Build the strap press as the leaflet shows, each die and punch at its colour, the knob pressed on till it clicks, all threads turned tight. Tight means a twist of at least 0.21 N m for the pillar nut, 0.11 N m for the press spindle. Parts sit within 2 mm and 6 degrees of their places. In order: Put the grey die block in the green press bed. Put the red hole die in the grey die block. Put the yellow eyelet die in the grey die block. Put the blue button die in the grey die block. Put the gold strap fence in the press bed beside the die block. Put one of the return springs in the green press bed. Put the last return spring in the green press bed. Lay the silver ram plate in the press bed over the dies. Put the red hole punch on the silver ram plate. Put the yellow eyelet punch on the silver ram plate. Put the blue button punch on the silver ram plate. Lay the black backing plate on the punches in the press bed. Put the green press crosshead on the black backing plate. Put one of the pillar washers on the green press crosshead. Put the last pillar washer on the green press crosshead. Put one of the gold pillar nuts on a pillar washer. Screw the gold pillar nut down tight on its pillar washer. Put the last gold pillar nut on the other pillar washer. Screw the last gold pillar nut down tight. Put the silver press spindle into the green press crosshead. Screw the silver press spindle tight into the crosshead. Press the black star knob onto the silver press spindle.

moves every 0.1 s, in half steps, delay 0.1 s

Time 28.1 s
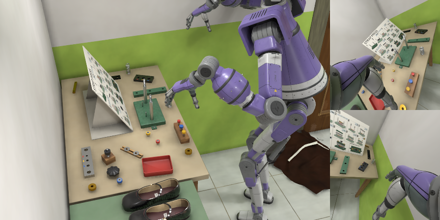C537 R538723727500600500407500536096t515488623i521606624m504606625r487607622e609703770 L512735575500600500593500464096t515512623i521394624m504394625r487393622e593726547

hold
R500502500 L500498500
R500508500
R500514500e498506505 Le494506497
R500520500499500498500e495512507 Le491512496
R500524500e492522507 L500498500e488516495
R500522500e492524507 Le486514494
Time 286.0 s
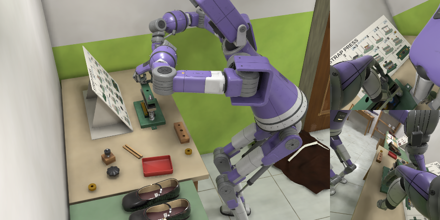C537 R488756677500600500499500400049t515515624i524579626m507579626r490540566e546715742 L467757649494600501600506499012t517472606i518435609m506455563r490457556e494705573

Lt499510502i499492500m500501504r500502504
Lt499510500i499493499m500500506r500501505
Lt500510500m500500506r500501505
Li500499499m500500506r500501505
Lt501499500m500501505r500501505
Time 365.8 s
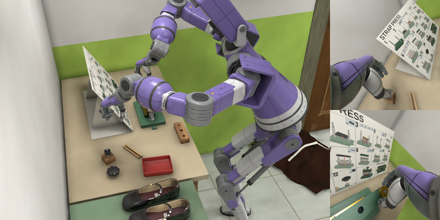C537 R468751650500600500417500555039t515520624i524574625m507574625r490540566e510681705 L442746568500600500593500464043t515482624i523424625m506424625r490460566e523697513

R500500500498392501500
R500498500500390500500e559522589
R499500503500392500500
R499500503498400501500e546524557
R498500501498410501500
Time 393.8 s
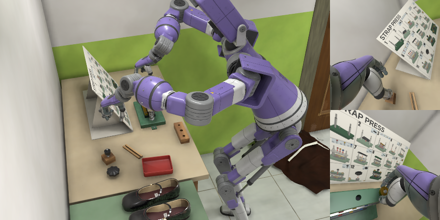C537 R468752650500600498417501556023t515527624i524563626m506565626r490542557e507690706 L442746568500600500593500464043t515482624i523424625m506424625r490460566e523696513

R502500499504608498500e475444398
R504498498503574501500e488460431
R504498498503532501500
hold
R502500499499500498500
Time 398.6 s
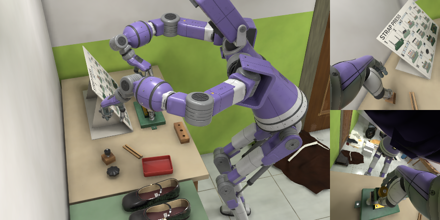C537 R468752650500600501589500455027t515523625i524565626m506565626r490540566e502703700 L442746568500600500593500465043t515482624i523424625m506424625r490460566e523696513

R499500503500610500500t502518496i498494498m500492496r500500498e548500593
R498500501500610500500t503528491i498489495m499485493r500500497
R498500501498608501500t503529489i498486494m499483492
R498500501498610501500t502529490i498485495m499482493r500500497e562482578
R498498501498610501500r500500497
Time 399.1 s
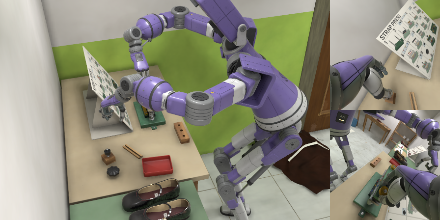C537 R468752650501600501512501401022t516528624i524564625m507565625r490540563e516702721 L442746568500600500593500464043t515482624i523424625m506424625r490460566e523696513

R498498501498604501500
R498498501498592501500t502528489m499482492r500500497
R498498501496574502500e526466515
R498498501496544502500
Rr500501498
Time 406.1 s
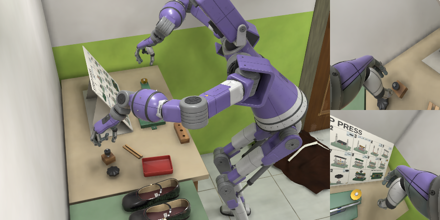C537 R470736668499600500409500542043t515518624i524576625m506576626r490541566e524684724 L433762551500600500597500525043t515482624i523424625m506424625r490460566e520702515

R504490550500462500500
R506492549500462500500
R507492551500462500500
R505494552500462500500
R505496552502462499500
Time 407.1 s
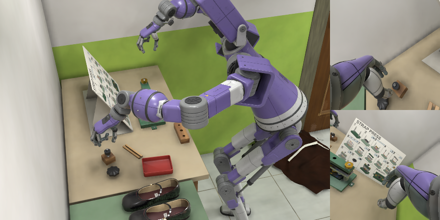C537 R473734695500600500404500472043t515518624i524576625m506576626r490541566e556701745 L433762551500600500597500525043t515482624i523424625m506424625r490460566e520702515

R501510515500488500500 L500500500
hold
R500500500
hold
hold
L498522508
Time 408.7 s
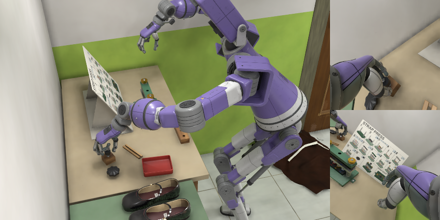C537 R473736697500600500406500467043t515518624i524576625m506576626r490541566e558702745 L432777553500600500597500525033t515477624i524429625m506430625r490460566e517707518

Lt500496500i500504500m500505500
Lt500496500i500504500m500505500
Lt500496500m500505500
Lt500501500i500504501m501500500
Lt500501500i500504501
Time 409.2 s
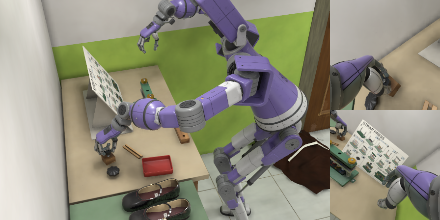C537 R473736697500600500406500467043t515518624i524576625m506576626r490541566e558702745 L432777553500600500597500525023t515474625i524435625m506436626r490460566e517707518

Li500505500
Li500505500
Lt501493499i499504499m499504499r500500499
L500488500t501488497i499505498m499506498r500500497
L500474500t501490498i499504498m500504498
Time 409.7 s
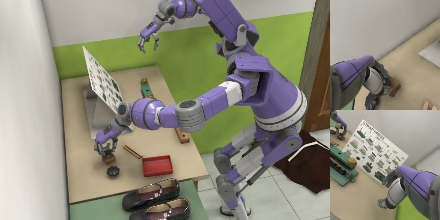C537 R473736697500600500406500467043t515518624i524576625m506576626r490541566e558702745 L433776553500600500597500525021t515474624i524438626m506437625r490460565e517707518

L501448502t501489497i499505498m500504498r500500497
L503428505t501489497i498506498m500505498r500500497e504466498
L510418522t501487497i498507498m500506498
L521416543t501486496i498508497r500500497
L532428564t501484496i499509497m500507497r500499497
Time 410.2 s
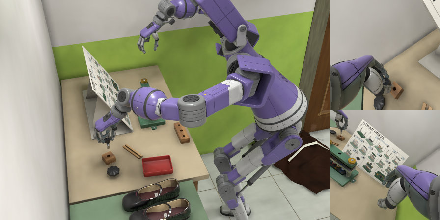C537 R473736697500600500405500467043t515518624i524576625m506576626r490541566e558702745 L435759558500600500597500525020t515473624i524438626m507437625r490459560e518699517

L538438579t502483495m499508497
L541452589499500498500r500499497e481464528
L542462591
L543466593
L545470592r500499499
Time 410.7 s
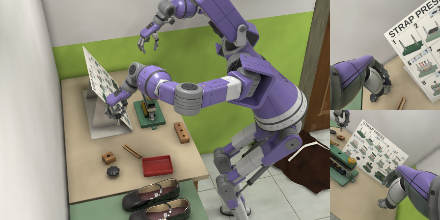C537 R473736697500600500406500467043t515518624i524576625m506576626r490541566e558702746 L446746581500600500597500525020t515472624i524438625m506437625r490458556e513691524

L546474593e472470549
L547476595e470466559
L545482596
L546484598
L546488593
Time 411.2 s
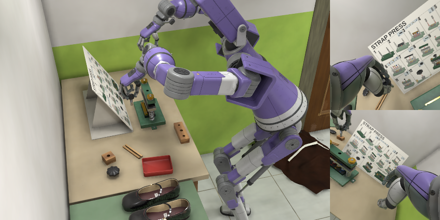C537 R473736697500600500405500467043t515518624i524576625m506576626r490541566e558702745 L457740603500600500597500525020t515472624i524438625m506437625r490457556e507686536

L548490597e475478580
L548494597e478480585
L542498591e481488583
L534506572e487494568
L524512548
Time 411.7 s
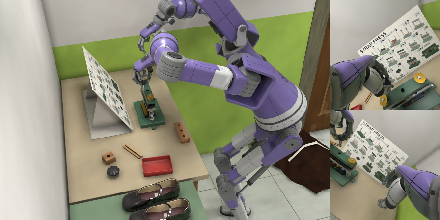C537 R473736697500600500405500467043t515518624i524576625m506576626r490541566e558702745 L470739630500600500597500525020t515472624i524438625m506437625r490457556e500681561

L513508525
L504504507
hold
hold
hold
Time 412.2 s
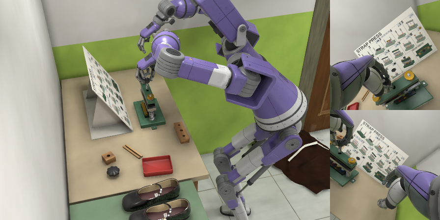C537 R473736697500600500406500467043t515518624i524576625m506576626r490541566e558702745 L472741633500600500597500525020t515472624i524438625m506437625r490457556e500681564

Lt501484495
hold
hold
L501502502
L500506504
L499512503
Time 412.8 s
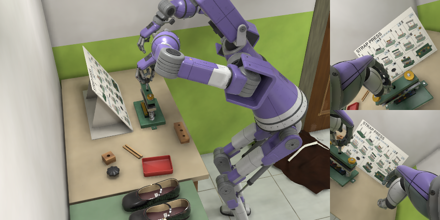C537 R473736697500600500406500467043t515518624i524576625m506576626r490541566e558702745 L472741633500600500597500525020t514472624i524438625m506437625r490457556e500682565

L500514500
L502512499
L500510500
hold
L500502500
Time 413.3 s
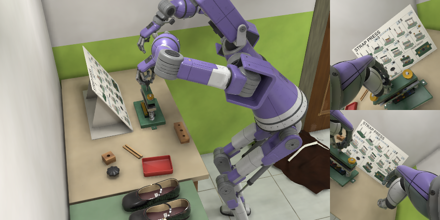C537 R473736697500600500406500467043t515518624i524576625m506576626r490541566e558702745 L472744633500600500597500525020t514472624i524438625m506437625r490457556e499683565

hold
hold
L500500500
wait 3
L500508500
L500514500
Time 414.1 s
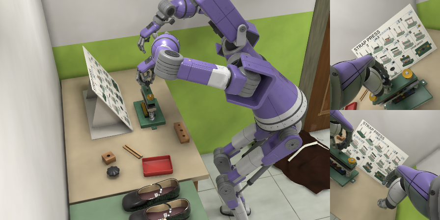C537 R473736697500600500406500467043t515518624i524576625m506576626r490541566e558702745 L472744633500600500597500525020t514472624i524438625m506437625r490457556e499684565

L500516500
L500512500500508500500
L500508500500546500500
L500502500500588500500e512510421
L502500499500610500500
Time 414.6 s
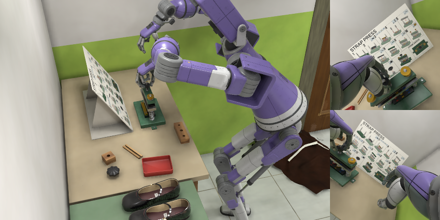C537 R473736697500600500406500467043t515518624i524576625m506576626r490541566e558702745 L472748633500600500599500512019t514472624i524439625m506437625r490457556e499686561

L502500499500612500500e521524409
L500500500502602499500e521518430
L500500500503592501500e517512452
L500500500503588501500
L498500501502584499500
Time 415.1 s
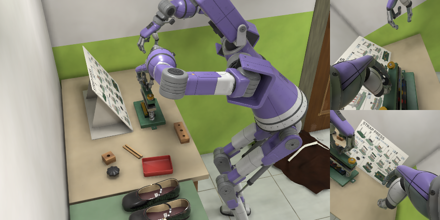C537 R473736697500600500406500467043t515518624i524576625m506576626r490541566e558703746 L472748633500600499561500421019t514472624i524438625m505437625r490457556e503691540

L498500501502584499500e491544500
L498500501500588500500
L498500501500594500500e477546537
L498500501500600500500
L498500501500608500500
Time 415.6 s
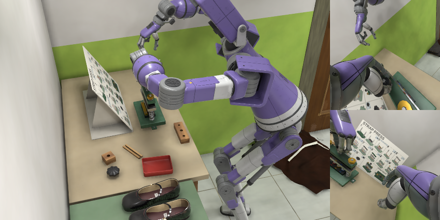C537 R473735697500600500405499467043t515518624i524576625m506576626r490541566e558702745 L472748633500600500483500401019t516472624i524438625m506438625r490457556e499703547

L498500501500612500500e471520602
L498500501500612500500t498484496i498510497
L498500501498612501500
L499502503498612501500e494488628
L499500503498596501500
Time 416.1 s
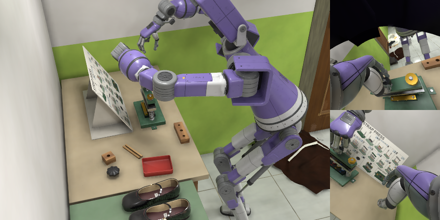C537 R474735697500600500405500467043t515518624i524576625m506576626r490541566e558702745 L472748633500600502407501463019t516471624i525437626m506437625r490457556e494706576

L499500503496548500500t497486496e504484559
hold
L499500503498502501500
hold
hold
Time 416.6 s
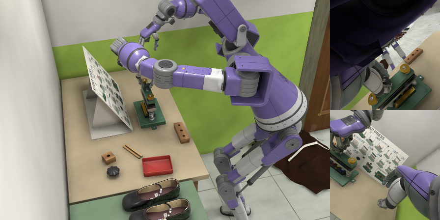C537 R474735697500600500406500467043t515518624i524576625m506576626r490541566e558702745 L472748633501600501400501494019t516471624i525437626m506437625r490457556e495704582

Lt498492498i498506498m500505498
Lt500499500i500501500m500501500
Lt500501500i500499500m500499500
Lt500502500i500499500m500499500
Lt499502500i500498500m500498500
Lt500503500i500498500m500497500
L500500500498500501500t499505500i499493499m500494500r500501503
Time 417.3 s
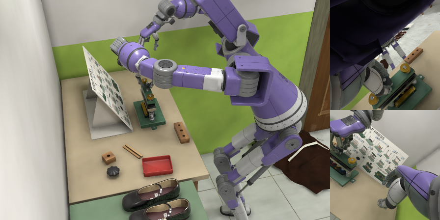C537 R473736697500600500405500467043t515518624i524576625m506576626r490541566e558702746 L472748633500600501400500494025t516474624i525434626m506434626r490457556e495704583

Lt499503500r500502506
Lt499502500i499496499r500503507
Lr500501506
Li500501500m501499500r500500504
Lr500500503
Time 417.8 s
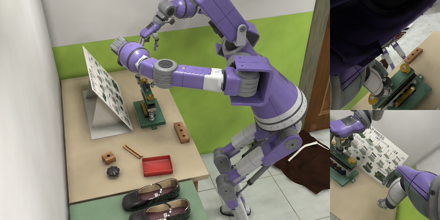C537 R473736697500600500405500467043t515518624i524576625m506576626r490541566e558702745 L472748633500600500400500494034t515477624i524428625m506429626r490460564e495704583

L500500500500480500500
L500502500500438500500r500500501
L501502497500404500500e498506394
L501498497502390499500
L499496498502388499500e517492380
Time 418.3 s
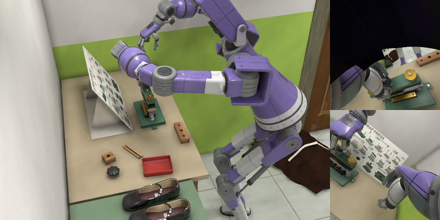C537 R473736697500600500406500467043t515518624i524576625m506576626r490541566e558702745 L472748633499600499421499439034t515478624i524429625m507429626r490460566e495705564

L500498500502390499500
L500500500502392499500e531472402
L502500499502394499500
L503498501503396501500e534428445
L501496502503410501500
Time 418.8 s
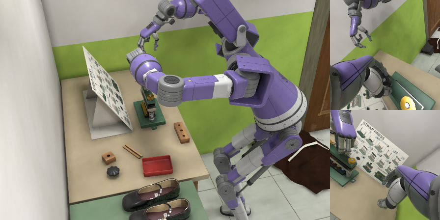C537 R473736697500600500406500467043t515518624i524576625m506576626r490541566e558703746 L472748633500600499498499400034t515478624i524429625m507429626r490460566e500699545

L500498500503420501500
L500500500502424499500
L503500501502426499500e509458516
L503500501500424500500e493496517
L500500500500416500500e484510529
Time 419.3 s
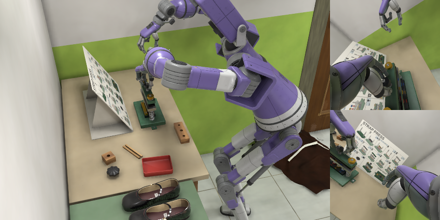C537 R473735697500600500406500467043t515518624i524576625m506576626r490541566e558702745 L472748633500600500566499425034t515478624i524429625m507429626r490460566e505681543

L498500501500402500500
L499500503500394500500
L499498503498388501500e483476600
L500500500498388501500t500496500i500504500m500506500
L500500500498388501500e491494605
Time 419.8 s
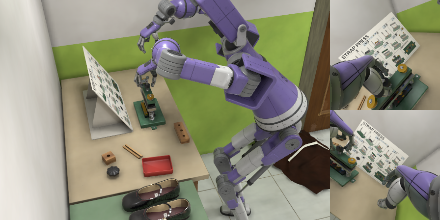C537 R473735697500600500405500467043t515518624i524576625m506576626r490541566e558702745 L472748633500600501598500518032t515477624i524430625m507430626r490460566e501679564

L502502499497414499500t500496500i500504500m500506500
L502500499497458499500t500496500i500504500m500506499
L502500499i500504500m500501499
Lt500501500i500504500
L500502500499524498500i500504500
